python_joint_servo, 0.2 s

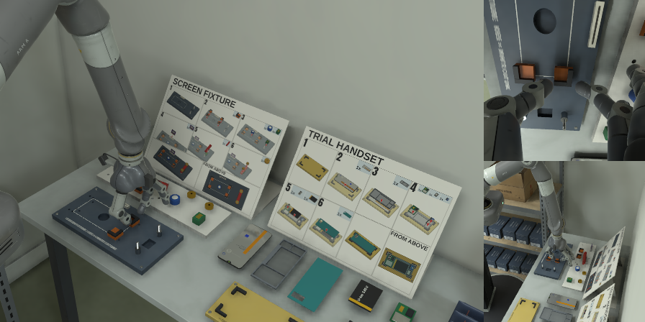R joints 6 51 -7 114 17 18 -22, 517 -99 56, 1 0 -100, 97 -24 1, 32, tips 0 -29 176, 30 95 176, 0 26 178, -30 95 176. Torso joints 900. Base. Camera -378 -623 964, 79 21 -58, 31 -95 8
arm.servo_j([0.105, 0.888, -0.123, 1.994, 0.296, 0.316, -0.380])
arm.gripper.move(0.032)
arm.move_thumb(0.000, -0.029, 0.176)
arm.move_index(0.030, 0.095, 0.176)
arm.move_middle(0.000, 0.026, 0.178)
arm.move_ring(-0.030, 0.095, 0.176)
torso.move(0.900)
base.move(0.000, 0.000, 0.000)

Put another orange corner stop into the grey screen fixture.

arm.servo_j([0.077, 0.859, -0.119, 1.966, 0.203, 0.378, -0.463])
arm.gripper.move(0.034)
arm.move_index(0.030, 0.112, 0.167)
arm.move_middle(0.000, 0.028, 0.178)
arm.move_ring(-0.030, 0.112, 0.167)
